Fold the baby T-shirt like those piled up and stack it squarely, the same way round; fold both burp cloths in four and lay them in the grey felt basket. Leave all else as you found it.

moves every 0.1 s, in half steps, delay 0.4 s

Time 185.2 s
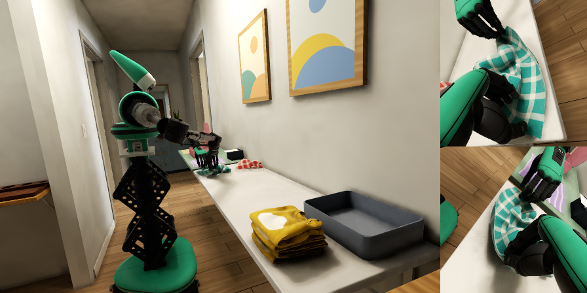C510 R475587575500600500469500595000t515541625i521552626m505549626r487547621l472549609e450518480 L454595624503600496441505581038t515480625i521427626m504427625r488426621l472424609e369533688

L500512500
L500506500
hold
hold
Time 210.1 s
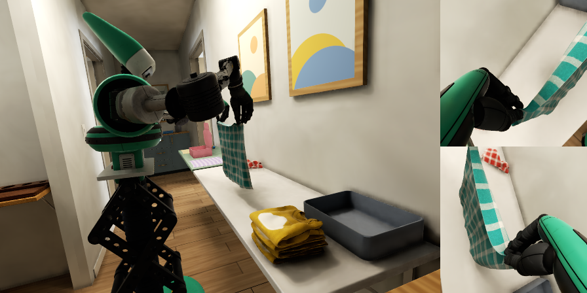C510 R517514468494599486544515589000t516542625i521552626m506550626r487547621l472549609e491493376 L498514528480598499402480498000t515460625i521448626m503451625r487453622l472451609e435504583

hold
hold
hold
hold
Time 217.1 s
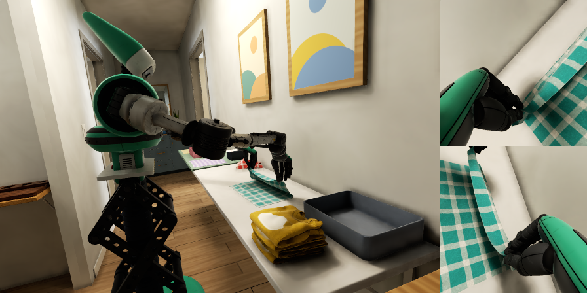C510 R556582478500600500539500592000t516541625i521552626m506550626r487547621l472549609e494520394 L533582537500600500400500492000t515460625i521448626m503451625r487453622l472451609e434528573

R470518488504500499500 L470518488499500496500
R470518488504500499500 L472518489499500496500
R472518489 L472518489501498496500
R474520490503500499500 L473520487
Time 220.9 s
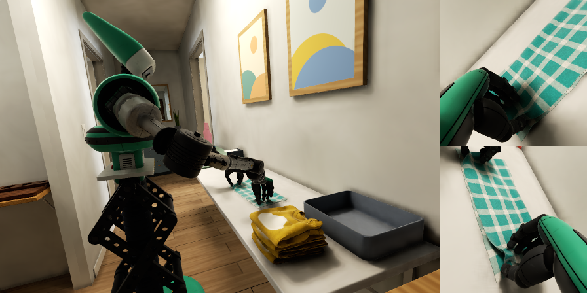C510 R533599467504599509538490592028t515524624i521569625m504567625r487569622l472570610e480525374 L510599526510599501401510489030t515476624i521430626m504431625r487433622l472430610e416537576

L500496500
R500496500
hold
L500498500
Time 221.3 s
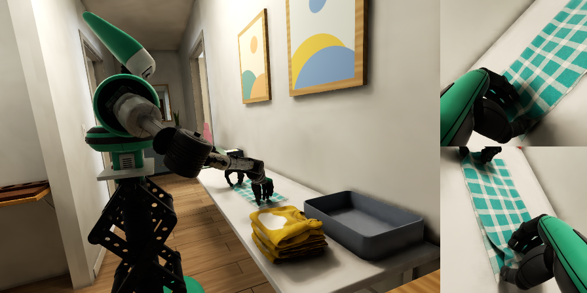C510 R533599467504599509538490592033t515523624i521571625m504571625r488571622l473573609e480525374 L510599526510599501401510489033t515477624i521429625m504430625r488430621l472427609e415537576

R500498500
L500496500
hold
R500498500
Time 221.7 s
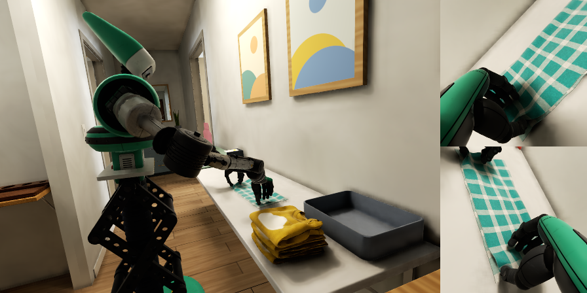C510 R533598467504599509538490592033t515523624i521571625m504571625r488571622l473573609e480525374 L510598526510599501401510489033t515477624i521429625m504430625r488429621l473427609e415537576

hold
hold
R500490500 L498490499
R500478500 L497480501
R500468500 L499472502
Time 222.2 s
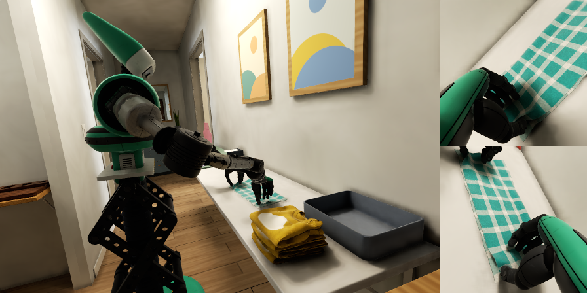C510 R533598467504599509538490592033t515523624i521571625m504571625r488571622l473573609e480525374 L511598526510599501401510489033t515477624i521429625m504430625r488429621l473427609e415537576

R498464499 L499468502
R497468501 L497472503
R499476502e506484496 L498478506
R500480500500498500500 L500482506500502500500
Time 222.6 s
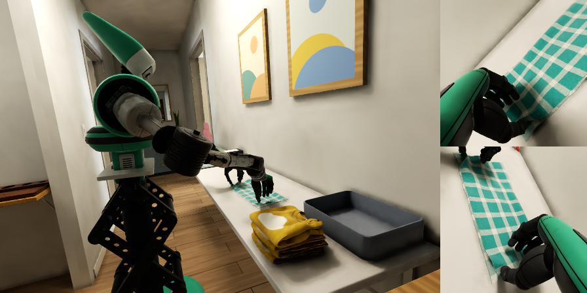C510 R534595467504599509538490592033t515523624i521571625m504571625r488571622l473573609e480524373 L510595527510599501401510489033t515477624i521429625m504430625r488429621l473427609e415536577

R497482501 L501484509500506500500
R495484503498496499500 L501486509500508500500
R496484501497496501500 L501486511499510502500
R496484501497496501500 L502488513501512503500
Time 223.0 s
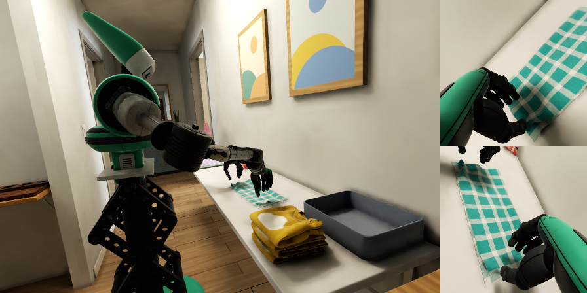C510 R533588467504599509538490592033t515523624i521571625m504571625r488571622l473573609e480521372 L510589527510599501401510489033t515477624i521429625m504430625r488429621l473427609e415534578

R495486503498494499500 L503488516501514503500
R495488503500492500500 L501490517501514503500
R493488502499492502500 L503490518499516502500
R491488501497492501500 L504490520499520502500
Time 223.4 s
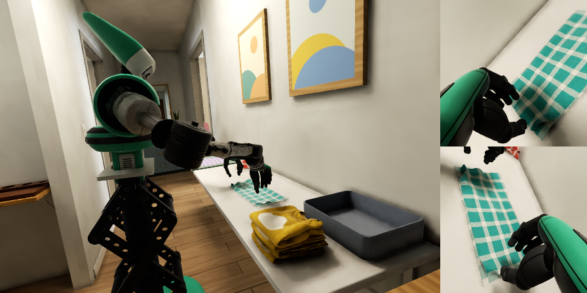C510 R532585468503600508536491593033t515523624i521571625m504571625r488571622l473573609e481519371 L510586530510600501401510496033t515477624i521429625m504430625r488429621l473427609e414531581

R491488503496492501500 L505490523499522502500
R492490504497490501500 L505492525501522503500
R491492503497488501500 L505492525501524503500
R491492503496488501500 L506494527501526504500
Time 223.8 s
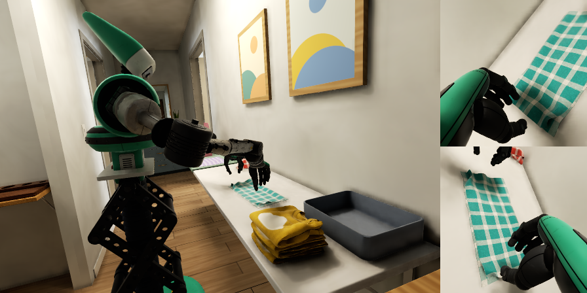C510 R531582468503600508530492595033t515523624i521571625m504571625r488571622l473573609e481518371 L511584533508600500401508508033t515477624i521429625m504430625r488429621l473427609e413527583

R488492505496488501500 L508494528501528504500
R486494504497488501500 L507494530501530504500
R486496504497488501500 L507496532501530503500
R488496505496486501500 L509498532501532503500
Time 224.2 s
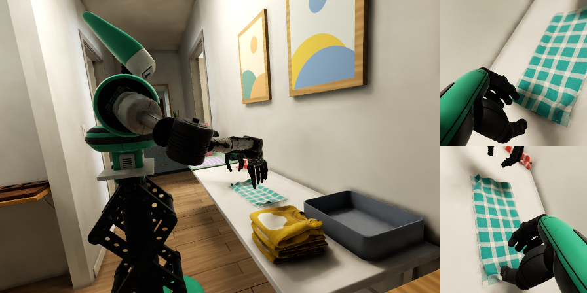C510 R529580469502600505523494597033t515523624i521571625m504571625r488571622l473573609e482518372 L512583538506600500404506526033t515477624i521429625m504430625r488429621l473427609e413522586

R486496504496486501500 L509498532501532504500
R491498503496488501500 L509496526501528504500
R492500504497492501500 L507498519501522503500
R495500503499496502500
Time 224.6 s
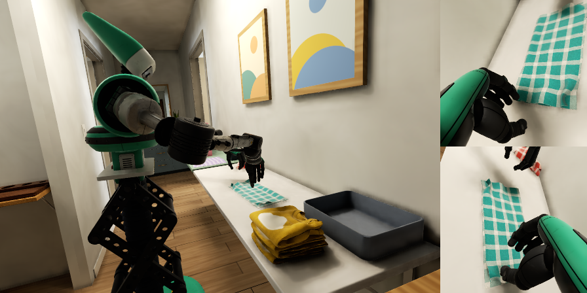C510 R526579470501600503514497599033t515523624i521571625m504571625r488571622l473573609e483517372 L513582545503600500412503547033t515477624i521429625m504430625r488429621l473427609e414518587

hold
L500498500
hold
R499500502 L500498500500502500500
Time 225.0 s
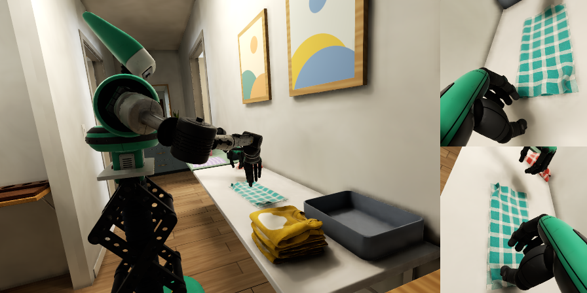C510 R524579470500600500506500600033t515523624i521571625m504571625r488571622l473573609e484518374 L515582550500600500422500563033t515477624i521429625m504430625r488429621l473427609e418518587

R496500511498496499500 L504500499500504500500
R492500525498494499500 L509500497500506500500e513496498
R488500543500492500500 L513502494500510500500
R487500555500490500500 L517502493500514500500
R485502558500488500500 L520502492500516500500
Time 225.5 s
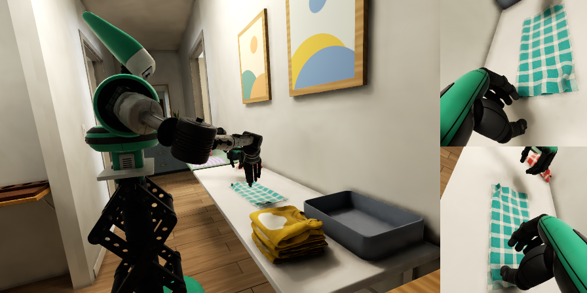C510 R524579471500600500506500600033t515523624i521571625m504571625r488571622l473573609e484518374 L515581550500600500422500563033t515477624i521429625m504430625r488429621l473427609e418518587

R484504558500488500500 L520502492500516500500
R484504558498488499500e520506548 L518504491501514498500
R484504556498488499500 L516504490501512498500
R484506556500488500500 L515506492500514500500
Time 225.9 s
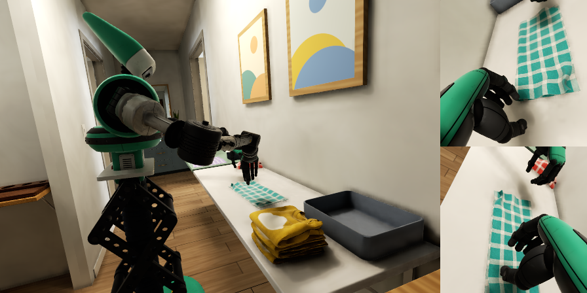C510 R522579479500600500499500600033t515523624i521571625m504571625r488571622l473573609e487520380 L518582549500600500427500569033t515477624i521429625m504430625r488429621l473427609e422518585

R484508556500488500500 L515508492500514500500
R486506556501490498500 L517508493500512500500
R487508555501490498500 L517506493500512500500
R485510552498488499500 L515506492500512500500
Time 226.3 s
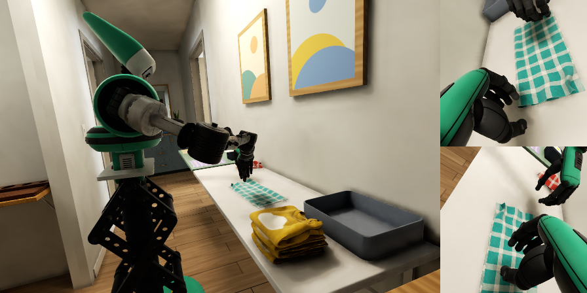C510 R518580491500600499490501599033t515523624i521571625m504571625r488571622l473573609e492522391 L522583547501600500435501576033t515477624i521429625m504430625r488429621l473427609e427519582

R485510552498488499500 L513508492501512498500
R484510556501490498500 L515510492501512498500
R484512558501490498500 L515512492500512500500
R485518560498488499500 L515514492500512500500
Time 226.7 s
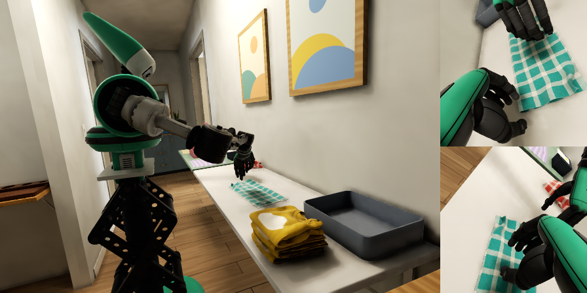C510 R515582504500600498482502598033t515523624i521571625m504571625r488571622l473573609e494525403 L525584545500600499443501582033t515477624i521429625m504430625r488429621l473427609e433521578

R484522562498488499500e496500572 L513518492500512500500
R486526556501488498500 L513522492500512500500
R489530547501490498500 L511528493500510500500
R493538529 L506534496
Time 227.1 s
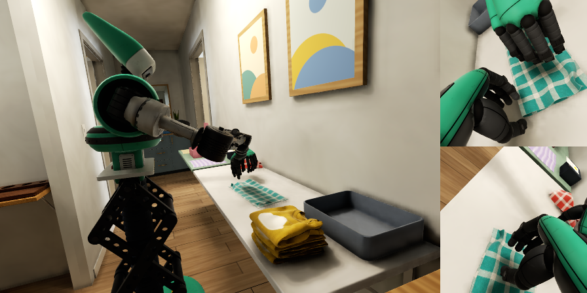C510 R512585516501600498474503596033t515523624i521571625m504571625r488571622l473573609e494527416 L529587543501600499451501587033t515477624i521429625m504430625r488429621l473427609e438522573

R496540513500498500500 L503538499
R497538503 L500536500
R500532500 L501530498
R501518498501500498500 L500516500
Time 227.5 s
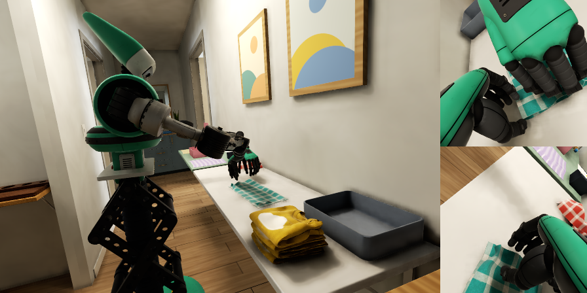C510 R509591528501600496465504594033t515523624i521571625m504571625r488571622l473573609e492528430 L531592542500600499459502591033t515477624i521429625m504430625r488429621l473427609e444524567

L500504500
hold
R500500500
hold
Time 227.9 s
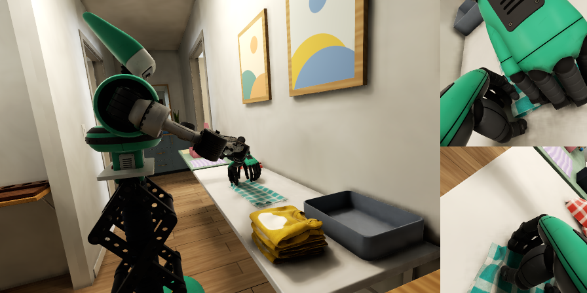C510 R508599530501600496464504593033t515523624i521571625m504571625r488571622l473573609e489530435 L532599542500600499459501591033t515477624i521429625m504430625r488429621l473427609e446527563

hold
L500500500
R500502500 L500504500
R500506500 L498506499
R500506500 L498506499
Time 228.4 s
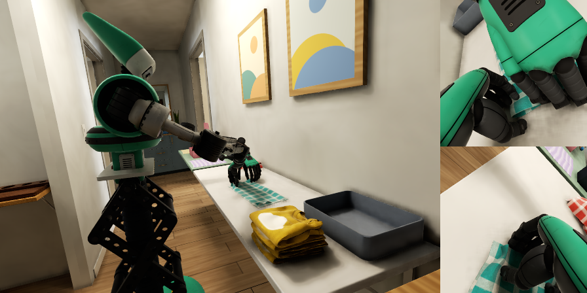C510 R508600530502600496464504593033t515523624i521571625m504571625r488571622l473573609e489531435 L532600542501600499459501591033t515477624i521429625m504430625r488429621l473427609e446527562

R500508500 L500508500
Ri500500501
R501508498i500501501
hold
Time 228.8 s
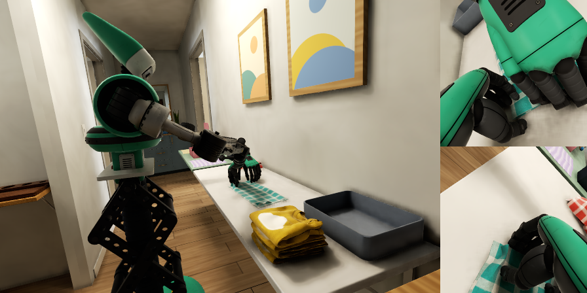C510 R508600530502600497464504593032t515523624i521570625m504571625r488571622l473573609e489531435 L532600542501600499459502591032t515477624i521429625m504430625r488429621l473427609e446527562

Ri500502501 L498510499500502500500i499500501
Ri500503501
L499508502t499499500
hold
Ri500504501 Li500499500
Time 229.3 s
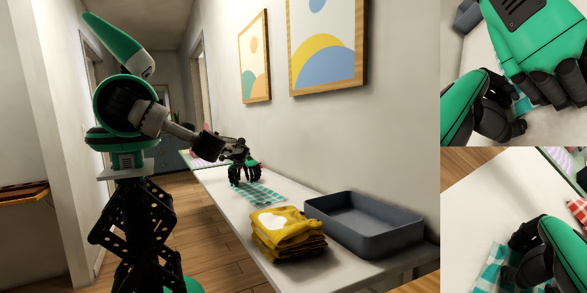C510 R508600530501600497464503593032t515523624i521569625m504570625r488571622l473573609e489531435 L532601541501600499459502591033t515477624i521430625m504430625r488429621l473427609e446527562

hold
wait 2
R501510498500500500500i501504501 Li501499500
Ri501505501 L500510500500500500500
R501508498
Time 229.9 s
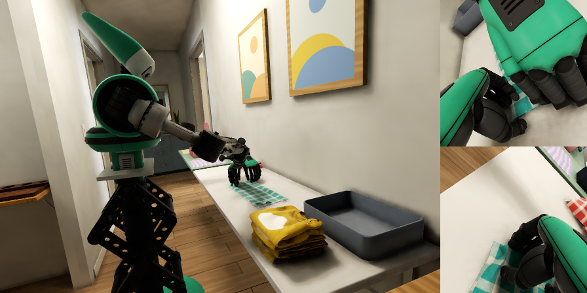C510 R508600530501600497464503593032t515523624i521569625m504570625r488571622l473573609e489531435 L532600541501600498460502592032t515476624i521430625m504430625r488429621l473427609e447527561

hold
R501508498 L497508501
Ri500506501
hold
Li500499501
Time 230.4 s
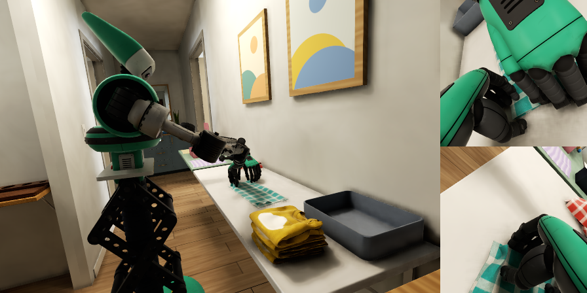C510 R508600530501600498464502593032t515523624i521569625m504570625r488571622l473573609e489531435 L532600541501600498460502592032t515477624i521430625m504430625r488429621l473427609e446527561

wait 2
R501510498500500500500i501506501
hold
R501508498500500500500 Li500498500
L500510500
Ri500507500
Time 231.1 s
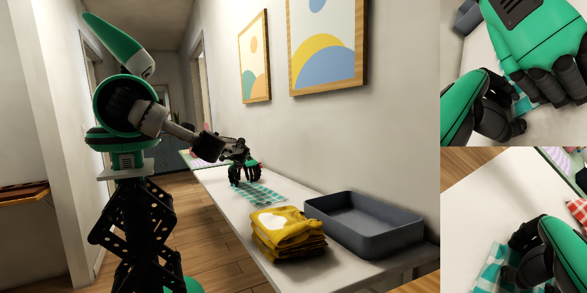C510 R508600530501600498464502593032t515523624i521570625m504570625r488571622l473573609e489531434 L532600541502600498460503592032t515477624i521430626m504430625r488429621l473427609e446527562

hold
hold
Rt500501500i500503500r500498500l500498500 Lt500501500
Rt501507499i500497500m500499500r500496500l500496500 Li499498500
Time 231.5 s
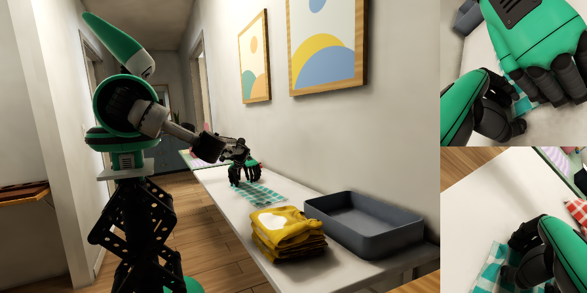C510 R509600530501600499464501593032t515523624i521570625m504570625r488571622l473573609e489532434 L532600541501600498460503592032t515476624i521430625m504430625r488429621l473427609e446527562

Rt501513497i500493499m500497499
Rt501517496i499490499m500496499
R501508498t501512497m500496499r500498500l500498500 Lt500501501
Rt500503500i500496500m500498500r500498500l500498500 Li500499501
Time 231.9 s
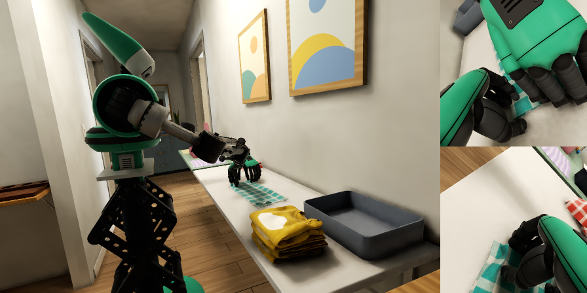C510 R508601530501600499464501593033t515523624i521573625m504570625r488570622l473572609e489532434 L532600541501600498460502592032t515477624i521430625m504430625r488429621l473427609e446527562

Rt500497501m500498500r500497500l500497500
Rt500495502i500500501r500497500l500497500
Rt500495502r500497500l500497500 Li501499500
Rm500500501 L497510501t500501500
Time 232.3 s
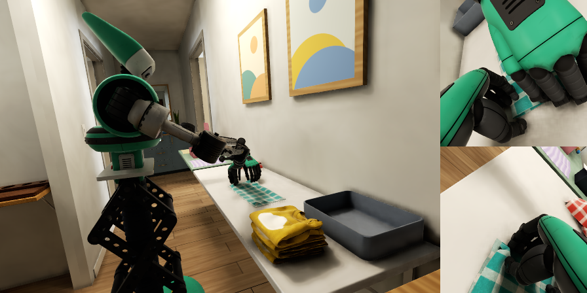C510 R508601530501600499464501593012t516538621i520566624m504567624r488566622l472568609e488532434 L532600541501600498460502592032t515476624i520429625m504430625r488429621l473427609e446527562

Rt500497501m500499501r500498500l500498500
hold
Rr500498500l500498500 L497508501
Rt500497501 L496498499
L492488498
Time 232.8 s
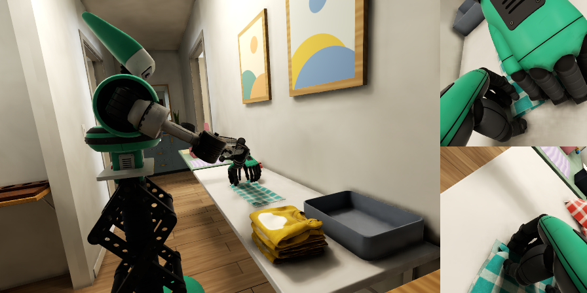C510 R508601530501600499464501593016t515534623i520565625m504565625r488562622l472564609e488532434 L532600541501600498460502592032t515476625i521429625m504430625r488429621l473427609e446527562

L491486495
L487492494i500501500
L491504495t500499500
L499512497
L503510499
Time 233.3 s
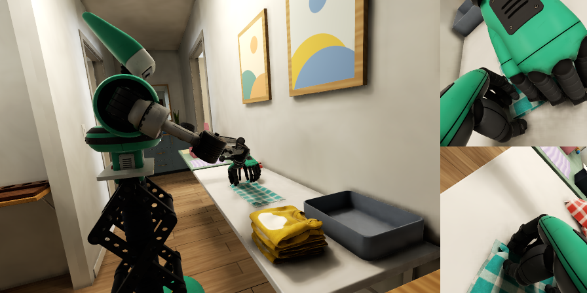C510 R508601530501600499464501593016t515533623i521565625m504564625r488560622l472562609e489532434 L531599541501600498460502592033t515477625i521429626m504430625r488429621l473427609e445527563

hold
L500502500
hold
hold
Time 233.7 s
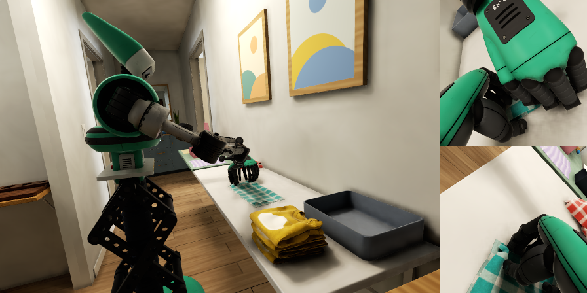C510 R508601530501600499464501593017t515533623i521565625m504564625r488560622l472562609e489532434 L529600540501600498460502592032t515477625i521430626m504430625r488429621l473427609e443528565

L500502500
L500506500
L502508501
L500510500
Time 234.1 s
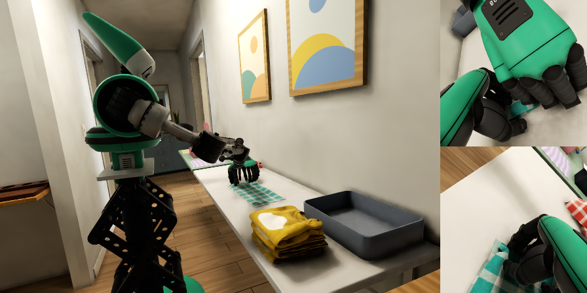C510 R508601530501600499464501593017t515533623i521565625m504564625r488560622l472562609e489532434 L529600540501600498460502592032t515476625i521430626m504430625r488429621l473427609e443528565

R503510497 Lt499500500
hold
L499508502i499500500
hold
Lt500500499
hold
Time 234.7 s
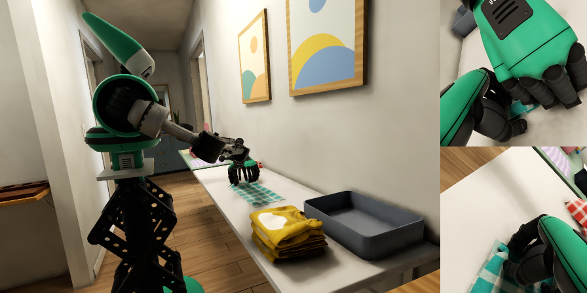C510 R508601530501600499464501593017t515533623i521565625m504564625r488560622l472562609e488532434 L529600540501600498460502592032t515477625i521430625m504430625r488429621l473427609e443528564

Li500499500
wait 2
L501508503498500499500t500500501m500500501
Li501499500
L499510502
hold
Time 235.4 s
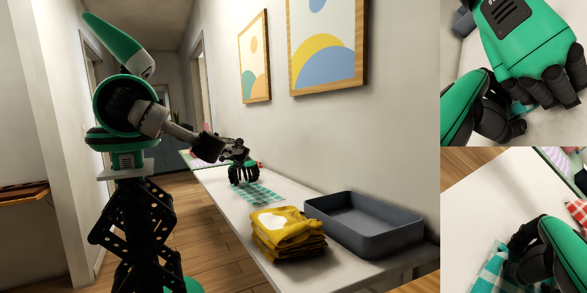C510 R508601530501600499464501593017t515533623i521565625m504564625r488560622l472562609e488532434 L529601540501600498460503592032t515477624i521430625m504430625r488429621l473427609e443528564

L499510502t499500500
L499510502498500499500
Lm500499499
hold
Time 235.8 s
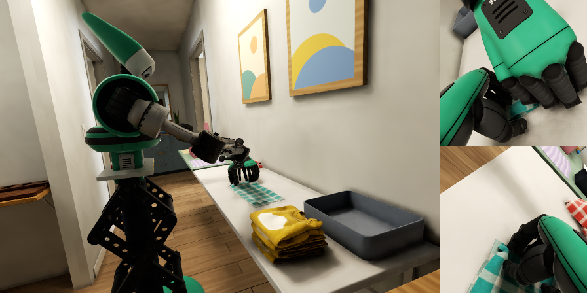C510 R508601530501600499464501593017t515533623i521565625m504564625r488560622l472562609e488532434 L529600540502600497460503592032t516477624i521429625m504430626r488429621l473427609e443528564

Lt498500500
hold
hold
L500508500501500503500
hold
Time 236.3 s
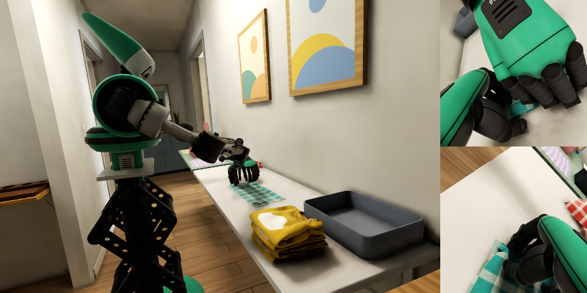C510 R508601530501600499464501593017t515533623i521565625m504564625r488560622l472562609e488532434 L529600540502600497460504592032t515476624i522429625m504429625r488429621l473427609e443529564

L502508501502500501500t499501501m500501501
R501508496
L499508502i499500500
hold
R503510497
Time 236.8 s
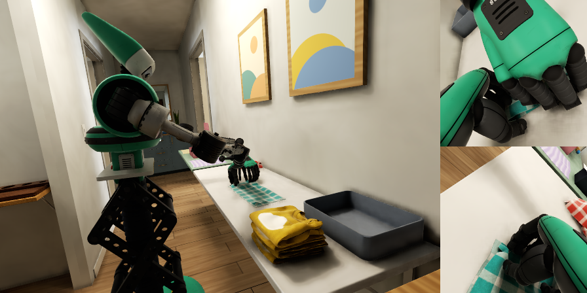C510 R508601530501600499464501593017t515533623i521565625m504564625r488560622l472562609e488532434 L529601540501600498460502592032t515477624i521429625m504429625r488429621l473427609e444528564

Lm500499500
Lt498501500
Lt498501499
hold
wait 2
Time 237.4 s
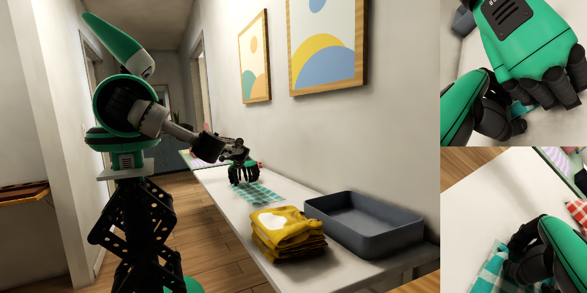C510 R508601530501600499464501593017t515533623i521565625m504564625r488560622l472562609e488532434 L529600540501600498460502592032t515477625i521430625m504430625r488429621l473427609e443528564

L499510502502500501500t499500500i501500501
L501510503503500503500
R501508496
Lt501500500
R503510497 L497510503502500501500
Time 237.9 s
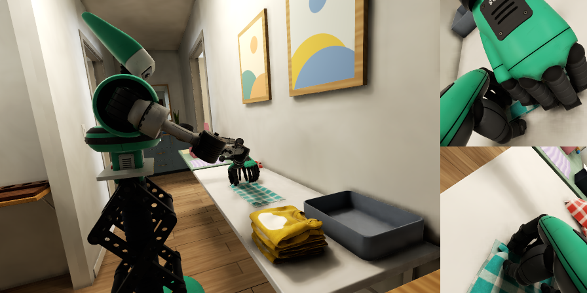C510 R508601530501600499464501593017t515533624i521565625m504564625r488560622l472562609e488532434 L529601540501600498460502592033t514477624i521430625m504430625r488429621l473427609e443528564

hold
hold
Li500499500
hold
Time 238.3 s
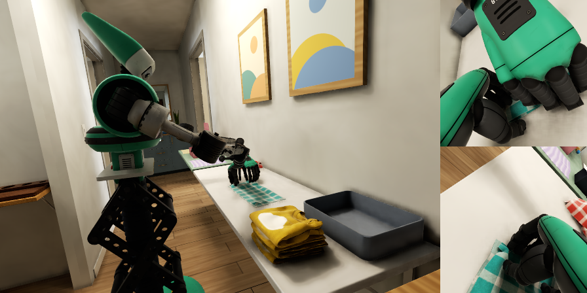C510 R508601530501600499464501593017t515533624i520565625m504564625r488560622l472562609e488532434 L530600540501600499460501592032t514477624i522430626m504430625r488429621l473427609e444528564

L499510504500500500500
hold
hold
Li499499500
Lt501500501
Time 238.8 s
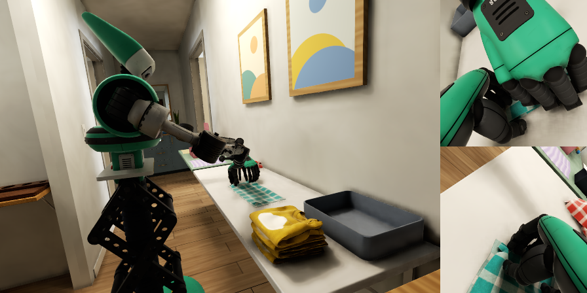C510 R508601530501600499464501593017t515533624i521565625m504564625r488560622l472562609e488532434 L530600540501600499460502592032t514477624i521430625m504430625r488429621l473427609e444528564

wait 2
L499510502t501500500
hold
Rt500500501m500499500 Lt501497500i500501500m500502500r500502500l500502500
Rt501511497i500494499m500496499 Lt500495500i501504500m500505500r500505500l500504500
R501508496t502524491i500487496m500492497 Ll500504500
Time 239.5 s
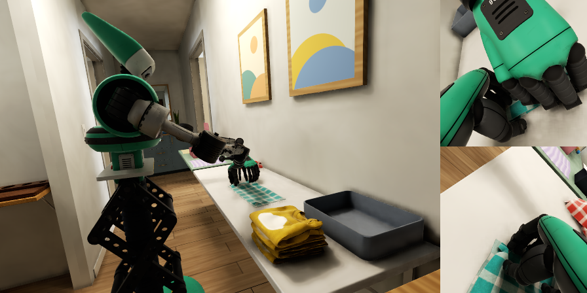C510 R508601530501600499464501593017t515533624i521565625m504564625r488560622l472562609e488532434 L530600540501600499460502592032t515476625i520429625m504429625r488429621l473427609e443528564

R501508498499500502500t504534483i500480493m500489496r500499500l500499500 Lt500494500i500505500m500505500r500505500l500505500
R503508499m500490496r500498500l500498500 Lt500494500i500505500m500505500r500505500l500505500
Rt503516491i499487495m501493498r500497500l500497500 Lt500493499m500505500r500505500l500505500
R501506498i498487495m501495498r500497500l500497500 L498508499t500493499i500505500m500505500r500505500l500506500
R501508498t504515492i498486495m501494499r500497500l500497500 Lt500492499i500505500m500505500r500505500l500506500
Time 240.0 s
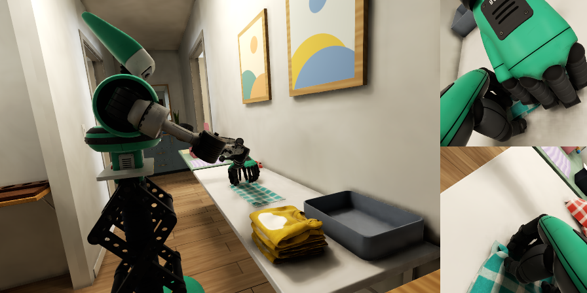C510 R508601530501600499464501593004t516541621i521560624m504562625r488560622l472562609e488532434 L530600540501600499460502592028t515475625i521432625m504433625r488433621l473430609e443528564

Rt504516491i499485494m500494498 Li500504500m500505500r500505500l500506500
Rt504517491m500494498r500498500l500498500 L499508504t500496500i500505500m500505500r500505500l500506500
R501510498i499484493m500493497r500498500l500498500 L499510504t500496500i500505500m500505500r500505500l500506500
Rt504517490r500498500 Lt500496500i500505500m500505500r500505500l500506500
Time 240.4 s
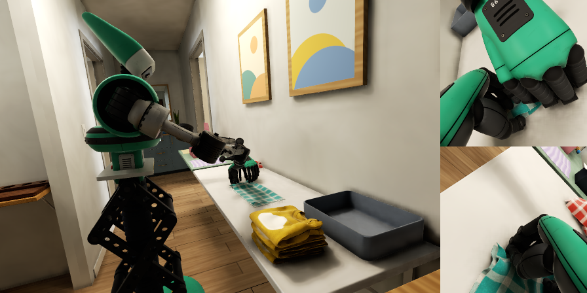C510 R508601530500600499464501593000t515553617i521556623m504555623r488557621l472559609e488532434 L530600540501600499460502592017t515470625i521438625m504439625r488439621l472437609e443528564

Rt504517490l501498500 Lt500495500i500505500m500505500r500505500l500506500
Ri497484494 Lt500494500i500505500m500505500r500505500l501505500
Rm501493497r500499500 Lt500493499i500506499m500506499r500504500
Rt504517489i497484493 Lt500497499i500507498m500501499r500503500
